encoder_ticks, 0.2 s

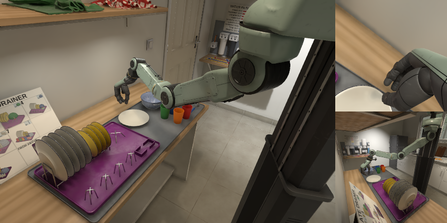R joints 47 49 52 13 -75 -26, 627 -511 108, -13 5 -99, 92 -36 -14, 14, tips 20 40 149, 31 73 150, 8 73 150, -13 48 79. Torso joints 697. Base. Camera 243 544 726, 9 -85 -52, -98 -16 9
2588,2607,2637,2194,1197,1748,14,20,40,149,31,73,150,8,73,150,-13,48,79,697,0,0,2048

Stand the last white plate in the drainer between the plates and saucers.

2588,2606,2633,2194,1202,1748,14,20,39,149,31,74,150,8,73,150,-13,49,79,697,0,0,2048
